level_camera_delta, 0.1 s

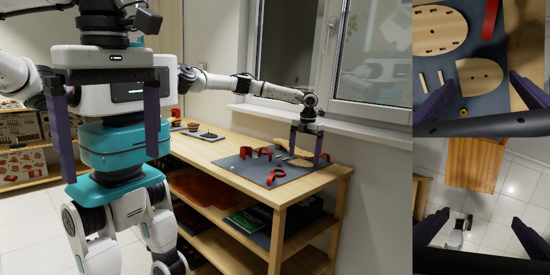R -138 154 399, 0 100 0, -67 0 -74, 128. L 439 423 1163, 0 100 0, 62 0 -79, 112. Base. Camera 472, 0 28 96, 100 -1 0

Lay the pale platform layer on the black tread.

L500503500
